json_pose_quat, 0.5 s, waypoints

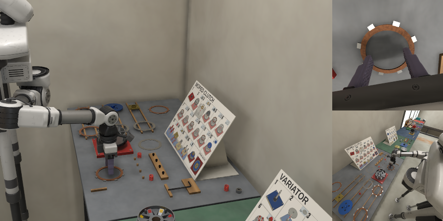R 497 -263 30, 0 0 -100, -1 -100 0, 58. Base. Camera 270 -1681 903, 28 87 -40, 95 -30 3
{"arm": {"position": [0.497, -0.263, 0.030], "rotation": [0.001, 1.000, -0.003, -0.002], "gripper": 0.058}, "base": [0.000, 0.000, 0.000]}

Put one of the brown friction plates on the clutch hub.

{"arm": {"position": [0.497, -0.261, 0.013], "rotation": [0.002, 1.000, -0.001, -0.002]}}
